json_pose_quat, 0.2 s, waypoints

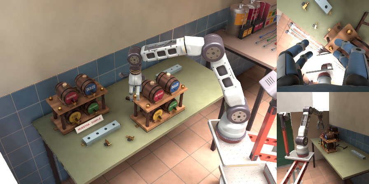R 857 -99 320, -1 -1 -100, -18 -98 1, 65, tips 19 -43 147, 18 38 147, -18 37 147, -18 -37 147. Base. Camera 925 1134 1329, -5 -78 -63, -100 6 0
{"arm": {"position": [0.857, -0.099, 0.320], "rotation": [0.005, 0.996, -0.092, -0.004], "gripper": 0.065, "thumb": [0.019, -0.043, 0.147], "index": [0.018, 0.038, 0.147], "middle": [-0.018, 0.037, 0.147], "ring": [-0.018, -0.037, 0.147]}, "base": [0.000, 0.000, 0.000]}

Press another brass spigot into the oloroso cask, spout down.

{"arm": {"position": [0.869, -0.085, 0.287], "rotation": [0.005, 1.000, -0.005, -0.003], "gripper": 0.063, "thumb": [0.019, -0.040, 0.147], "index": [0.018, 0.040, 0.147], "middle": [-0.018, 0.040, 0.147], "ring": [-0.018, -0.040, 0.147]}}
